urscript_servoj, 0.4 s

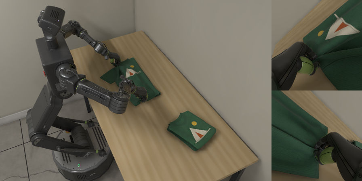R joints 83 57 -113 117 30 -56 86, 461 -223 16, 1 1 -100, 100 1 1, 0, tips 17 49 119, 22 60 125, 4 56 123, -12 56 122, -28 58 109. L joints 61 55 -89 122 25 -69 81, 437 186 14, 1 -1 -100, -100 0 -1, 0, tips 14 -45 120, 16 -60 124, 4 -59 124, -12 -57 122, -28 -59 110. Torso joints 409. Base. Camera -5 -1287 1261, 27 65 -71, 91 -41 -3
servoj([1.4414, 0.9863, -1.9796, 2.0493, 0.5223, -0.9778, 1.5026]) # right
rq_move(255) # right
set_thumb([0.017, 0.049, 0.119]) # right
set_index([0.022, 0.060, 0.125]) # right
set_middle([0.004, 0.056, 0.123]) # right
set_ring([-0.012, 0.056, 0.122]) # right
set_little([-0.028, 0.058, 0.109]) # right
servoj([1.0604, 0.9549, -1.5615, 2.1335, 0.4404, -1.2078, 1.4131]) # left
rq_move(255) # left
set_thumb([0.014, -0.045, 0.120]) # left
set_index([0.016, -0.060, 0.124]) # left
set_middle([0.004, -0.059, 0.124]) # left
set_ring([-0.012, -0.057, 0.122]) # left
set_little([-0.028, -0.059, 0.110]) # left
set_torso([0.409])
set_base([0.000, 0.000, 0.0000])

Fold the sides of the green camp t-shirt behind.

servoj([1.4415, 0.9843, -1.9789, 2.0460, 0.5242, -0.9767, 1.5016]) # right
set_thumb([0.021, 0.076, 0.102]) # right
set_index([0.020, 0.036, 0.115]) # right
set_middle([0.004, 0.047, 0.119]) # right
set_ring([-0.012, 0.055, 0.122]) # right
set_little([-0.028, 0.057, 0.109]) # right
servoj([1.0611, 0.9537, -1.5606, 2.1261, 0.4442, -1.2053, 1.4098]) # left
set_thumb([0.021, -0.077, 0.102]) # left
set_index([0.020, -0.037, 0.115]) # left
set_middle([0.005, -0.049, 0.120]) # left
set_ring([-0.012, -0.056, 0.122]) # left
set_little([-0.028, -0.058, 0.110]) # left
set_base([0.000, 0.000, -0.0001])
